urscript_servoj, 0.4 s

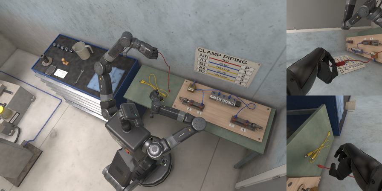R joints 97 23 -82 132 43 -73 8, 401 59 140, 75 -2 -66, 0 100 -2, 11, tips 17 29 107, 18 66 108, 6 44 75, -10 40 66, -21 39 60. L joints 146 32 -90 63 140 -76 -80, 490 102 535, 72 -26 -64, 34 94 0, 0, tips 17 -38 108, 19 -51 108, 7 -45 63, -10 -43 56, -22 -42 51. Torso joints 233. Base. Camera -91 -534 1594, 25 42 -87, 66 -73 -16
servoj([1.6846, 0.3979, -1.4226, 2.3114, 0.7582, -1.2767, 0.1364]) # right
rq_move(225) # right
set_thumb([0.017, 0.029, 0.107]) # right
set_index([0.018, 0.066, 0.108]) # right
set_middle([0.006, 0.044, 0.075]) # right
set_ring([-0.010, 0.040, 0.066]) # right
set_little([-0.021, 0.039, 0.060]) # right
servoj([2.5521, 0.5657, -1.5703, 1.0952, 2.4520, -1.3189, -1.3930]) # left
rq_move(255) # left
set_thumb([0.017, -0.038, 0.108]) # left
set_index([0.019, -0.051, 0.108]) # left
set_middle([0.007, -0.045, 0.063]) # left
set_ring([-0.010, -0.043, 0.056]) # left
set_little([-0.022, -0.042, 0.051]) # left
set_torso([0.233])
set_base([0.000, 0.000, 0.0000])

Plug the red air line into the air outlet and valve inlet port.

servoj([1.6572, 0.0703, -1.5065, 2.1412, 0.5609, -1.4937, 0.3214]) # right
set_thumb([0.017, 0.028, 0.107]) # right
set_little([-0.021, 0.039, 0.059]) # right
servoj([2.5523, 0.5662, -1.5699, 1.0965, 2.4520, -1.3173, -1.3927]) # left
rq_move(254) # left
set_thumb([0.020, -0.050, 0.101]) # left
set_index([0.021, -0.040, 0.101]) # left
set_middle([0.007, -0.045, 0.062]) # left
set_ring([-0.010, -0.043, 0.055]) # left
set_base([0.000, 0.000, 0.0002])
